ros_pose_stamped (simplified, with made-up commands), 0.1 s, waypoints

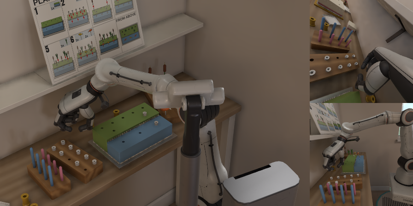R 572 287 83, 9 -1 -100, 38 92 2, 9, tips 24 45 155, 25 89 156, 9 61 105, -14 57 94, -30 55 84. Base. Camera -924 670 1292, 74 -35 -58, -43 -90 0
pose: {position: {x: 0.5717, y: 0.2868, z: 0.0832}, orientation: {x: 0.195, y: 0.980, z: 0.002, w: 0.044}}
gripper: {position: 0.0088}
thumb: {thumb_x: 0.0245, thumb_y: 0.0450, thumb_z: 0.1545}
index: {index_x: 0.0250, index_y: 0.0888, index_z: 0.1565}
middle: {middle_x: 0.0088, middle_y: 0.0614, middle_z: 0.1049}
ring: {ring_x: -0.0138, ring_y: 0.0569, ring_z: 0.0942}
little: {little_x: -0.0300, little_y: 0.0552, little_z: 0.0845}
base: {forward: 0.0000, left: 0.0000, turn_left: 0.000}

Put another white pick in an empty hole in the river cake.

pose: {position: {x: 0.5791, y: 0.3386, z: 0.0596}, orientation: {x: 0.193, y: 0.980, z: 0.008, w: 0.047}}
thumb: {thumb_x: 0.0243, thumb_y: 0.0446, thumb_z: 0.1545}
index: {index_x: 0.0250, index_y: 0.0884, index_z: 0.1572}
middle: {middle_x: 0.0092, middle_y: 0.0619, middle_z: 0.1050}
ring: {ring_x: -0.0139, ring_y: 0.0571, ring_z: 0.0932}
little: {little_x: -0.0297, little_y: 0.0551, little_z: 0.0845}
base: {forward: 0.0005, left: -0.0006, turn_left: 0.000}
